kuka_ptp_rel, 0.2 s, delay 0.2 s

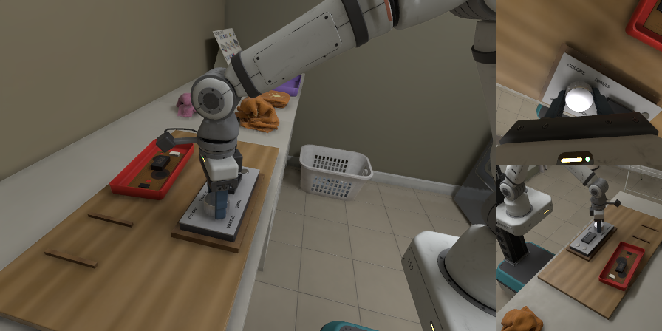R joints -5 29 95 0 56 151, 614 46 915, 0 0 -100, 56 -83 0, 51. Torso joints 416. Camera 478 432 1258, 17 -84 -52, -97 -24 7

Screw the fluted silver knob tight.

PTP_REL {A1 0.00, A2 0.02, A3 -0.05, A4 -0.10, A5 -0.07, A6 5.24}
GRIP(41.7)
